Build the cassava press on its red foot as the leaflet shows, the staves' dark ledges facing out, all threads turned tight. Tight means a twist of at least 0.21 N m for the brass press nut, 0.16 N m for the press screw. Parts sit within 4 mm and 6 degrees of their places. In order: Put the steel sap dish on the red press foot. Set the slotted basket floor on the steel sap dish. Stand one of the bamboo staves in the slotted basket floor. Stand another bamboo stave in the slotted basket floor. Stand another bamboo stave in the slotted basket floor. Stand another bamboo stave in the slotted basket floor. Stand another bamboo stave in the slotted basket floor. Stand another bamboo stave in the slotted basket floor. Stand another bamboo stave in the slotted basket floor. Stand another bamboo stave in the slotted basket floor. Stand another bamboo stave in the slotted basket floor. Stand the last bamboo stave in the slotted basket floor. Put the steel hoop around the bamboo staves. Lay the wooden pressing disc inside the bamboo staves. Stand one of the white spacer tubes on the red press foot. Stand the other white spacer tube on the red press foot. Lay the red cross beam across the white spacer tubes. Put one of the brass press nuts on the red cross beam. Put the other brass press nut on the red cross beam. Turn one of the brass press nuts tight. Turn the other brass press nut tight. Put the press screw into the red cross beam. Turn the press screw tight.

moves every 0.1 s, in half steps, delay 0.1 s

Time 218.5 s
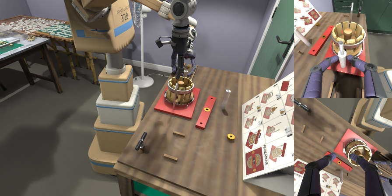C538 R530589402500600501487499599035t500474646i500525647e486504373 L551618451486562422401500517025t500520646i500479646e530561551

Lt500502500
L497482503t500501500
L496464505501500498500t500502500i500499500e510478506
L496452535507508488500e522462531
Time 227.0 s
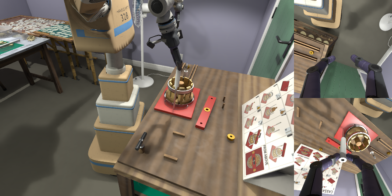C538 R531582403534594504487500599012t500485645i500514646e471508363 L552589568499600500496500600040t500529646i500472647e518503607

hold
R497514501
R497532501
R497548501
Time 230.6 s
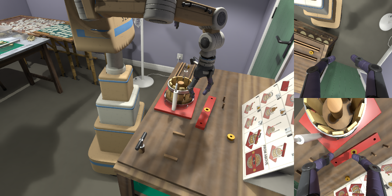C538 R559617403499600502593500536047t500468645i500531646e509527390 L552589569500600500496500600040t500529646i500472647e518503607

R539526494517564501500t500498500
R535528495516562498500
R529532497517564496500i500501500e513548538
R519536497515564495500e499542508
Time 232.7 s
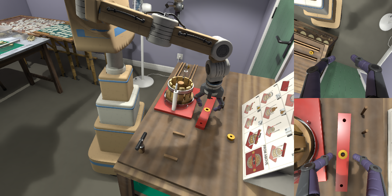C538 R571633402513597523588500452051t500466645i500534646e512546397 L552589569499600500496500600040t500529646i500472647e518503607

R493524506499500502500
R496522505
R495514502t500505500i500494500
R493506501t500511500i500488500
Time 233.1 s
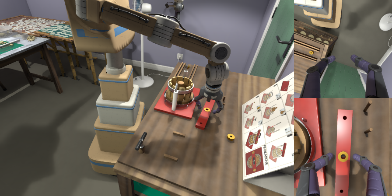C538 R571638402512597523588501452051t500466645i500534646e513549403 L552589569499600500496500600040t500529646i500472647e518503607

R493500501
Rt500502500i500496499
Rt500511497i500482494
Rt500523491i500466484
R493494501t500530486i500457477
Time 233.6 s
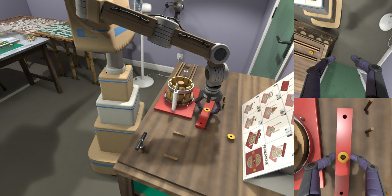C538 R571639402512597522588500452033t500475645i500525646e513550404 L552589569499600500496500600040t500529646i500472647e518503607

R493478501
R493458501t500530486i500457476
R492418503
R489384506501496498500
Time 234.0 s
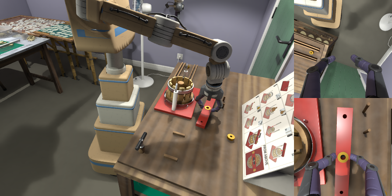C538 R571634402512597522588501452031t500476645i500524646e513548402 L552589568499600500496500600040t500529646i500472647e518503608

R480370511501494498500e475424435
R467370521500494500500e473414444
R451380536500494500500e467418450
R439398548502494501500e465430460
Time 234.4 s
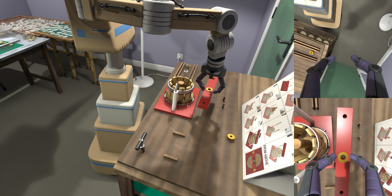C538 R567608405513597522589499455031t500476645i500524646e507533386 L552589568499600500496500600040t500529646i500472647e517503608

R425422560502494501500e465442468
R414446568501494503500e468460474
R409460573502494501500e472474478
R414476568e482488486
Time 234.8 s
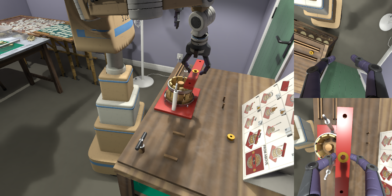C538 R551595419512597522591498459031t500476645i500524646e498521376 L552588568499600500496500600040t500529646i500472647e518503608

R445502544502496501500e495502496
R476518521e504512502
R495514507e506512502
R497500501e505506504
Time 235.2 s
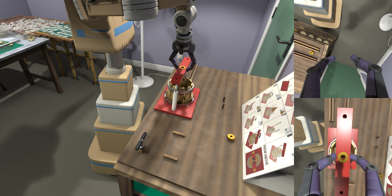C538 R541597426511597523592498461031t500476645i500524646e495521374 L552589569499600500496500600040t500529646i500472647e518503607

Re503498503
hold
hold
hold
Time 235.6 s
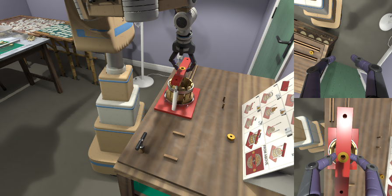C538 R541597426511597523592499461031t500476645i500524646e495522374 L552589568500600500496500600040t500529646i500472647e518503607

hold
R500492500
R502492501
hold
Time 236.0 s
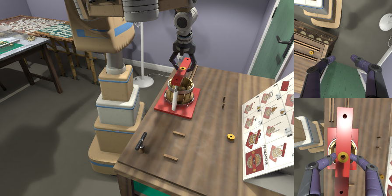C538 R541598426511597523592499461031t500476645i500524646e495522374 L552589568499600500496500600040t500529646i500472647e518503607

R499492502
hold
hold
hold
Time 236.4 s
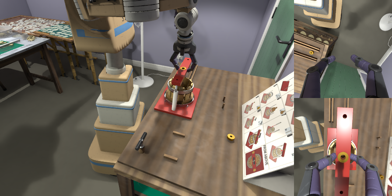C538 R542598427511597523592499461031t500476645i500524646e495522374 L552589568499600500496500600040t500529646i500472647e518503607

R496488498497500501500
R494488498495500502500
R496492500
R496498500
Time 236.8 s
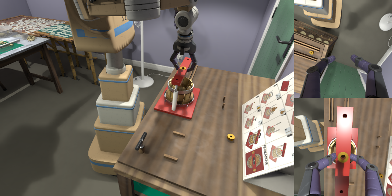C538 R542597426510597521592499461031t500476645i500524646e496521375 L552589568500600500496500600040t500529646i500472647e518503607

R496500498499498502500
R496502498
R497502501500500500500
R497500501
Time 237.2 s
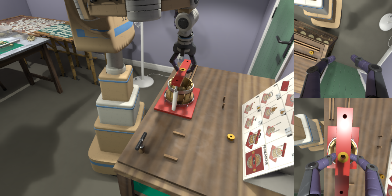C538 R541599426509597521592500462031t500476645i500524646e497522375 L552589568499600500496500600040t500529646i500472647e518503607

R497500501
R497500501
R496500500
R496500500
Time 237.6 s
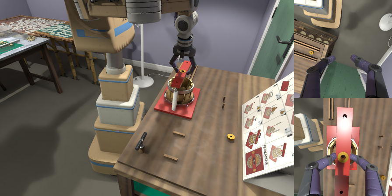C538 R542601426509597521592499462031t500476645i500524646e497523375 L552589568499600500496500600040t500529646i500472647e518503608

hold
R498492499
hold
hold
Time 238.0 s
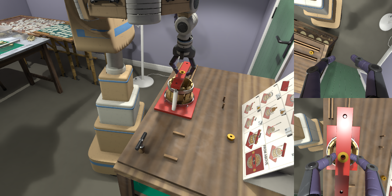C538 R541602426509597521592500462031t500476645i500524646e497524375 L552589568499600500496500600040t500529646i500472647e518503608

R497504501
R497516501
R497520501
R496516500
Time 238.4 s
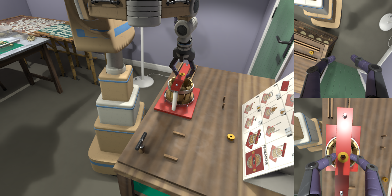C538 R542605426509597521592499462031t500476645i500524646e497525375 L552589568500600500496500600040t500529646i500472647e518503608

R497510501498500499500
R497508501t500523490i500466485
Rt500508498i500488497
Rt500499500i500501500
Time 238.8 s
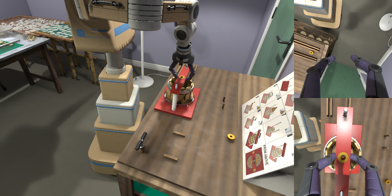C538 R542609426509597520592499462031t500476645i500524646e498528376 L552589568500600500496500600040t500529646i500472647e518503607

Rt500497500i500503500
Rt500495500i500504500
Rt500493500i500506500
Rt500494501
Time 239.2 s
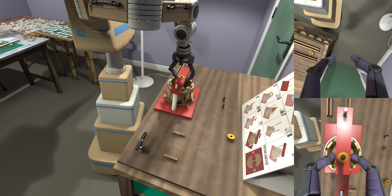C538 R542609426509598520592499462039t500472645i500528646e498528376 L552589569499600500496500600040t500529646i500472647e518503607

Rt500497501
R496496498i500501500
R498480499
R498464499500496500500e500474504
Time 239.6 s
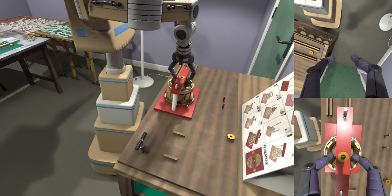C538 R541609426509598520592499462048t500468646i500532646e498528376 L552589569499600500496500600040t500529646i500472647e518503607

R499458497497474501500
R502460494495450502500
R506464490495438502500e519456532
R509472484495436502500e520452536
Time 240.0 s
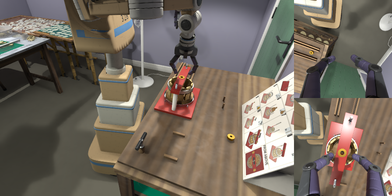C538 R542600425503598519599499486047t500468646i500532646e499521378 L552589569500600500496500600040t500529646i500472647e518504607

R513474479493434501500e520452541
R513478475494434500500t500501500i500499500e519458543
R513480473494434498500
R514482471493434497500
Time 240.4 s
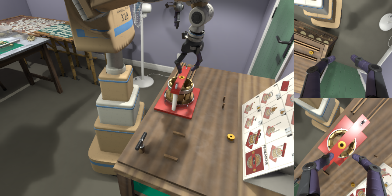C538 R545596421495599515595500530047t500468646i500532646e502511385 L552589569500600500496500600040t500529646i500472647e518503607

R517484470493434497500
R517486470495436496500t500501500i500499500
R516486467496434494500
R516488466496434494500
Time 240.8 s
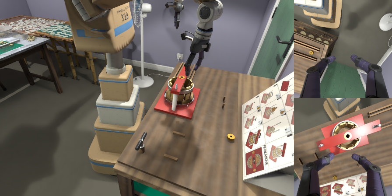C538 R549593413492599507564500577045t500469646i500531646e504506392 L552589569499600500496500600040t500529646i500472647e518503607

R516490466496436494500
R517488464496434494500
R517490464497434492500e507502509
R518490462499434493500e505506504
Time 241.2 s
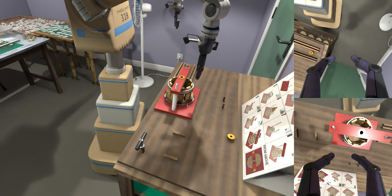C538 R554590405494600501519500598044t500469646i500530646e505503395 L552589569500600500496500600040t500529646i500472647e518503607

R518492462500434494500e506508502
R517492464500436494500e504508502
R512494470500452494500e504510500
R507496479500466496500e506512500
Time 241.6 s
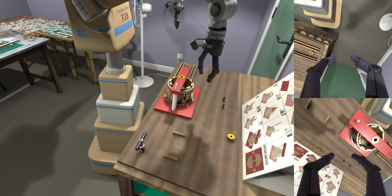C538 R558589397498600500472500596044t500469646i500530646e505504395 L552589569499600500496500600040t500529646i500472647e518503607

R499502480498470499500
R493512475498470504500
R490522461494458508500
R488532450492444510500t500501500i500499500e524536516
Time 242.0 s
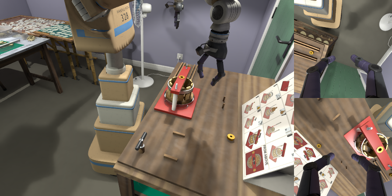C538 R559591392497600499449500586044t500469646i500530646e506506394 L552589569500600500496500600040t500529646i500472647e518503607

R488536445492438510500e522546509
R491538444490436509500e518542508
R493536449486434507500e515538506
R497536455485436505500e512536503
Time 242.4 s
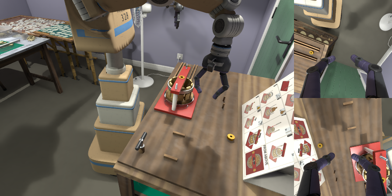C538 R557600379492599489416499554043t500470646i500530646e509513396 L552589568500600500496500600040t500529646i500472647e518503607

R502538458485436505500e506534496
R508536460486436503500e502534490
R514536465485434500500e498534484
R519536469486434498500t500501500i500499500e496536483
